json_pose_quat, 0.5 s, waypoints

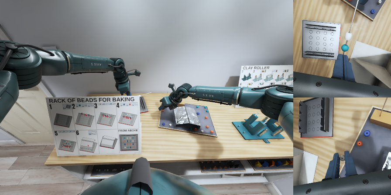R 571 -118 84, 28 41 -87, 42 -87 -27, 13. L 585 72 168, 2 -22 -98, -100 -8 -1, 0. Base. Camera 114 -3 574, 76 -3 -65, -4 -100 0
{"right": {"position": [0.571, -0.118, 0.084], "rotation": [0.180, -0.948, -0.187, -0.183], "gripper": 0.013}, "left": {"position": [0.585, 0.072, 0.168], "rotation": [0.071, 0.729, -0.676, 0.083], "gripper": 0.000}, "base": [0.000, 0.000, 0.000]}

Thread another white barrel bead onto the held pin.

{"right": {"position": [0.577, -0.108, 0.129], "rotation": [0.327, -0.928, -0.073, -0.161], "gripper": 0.010}}
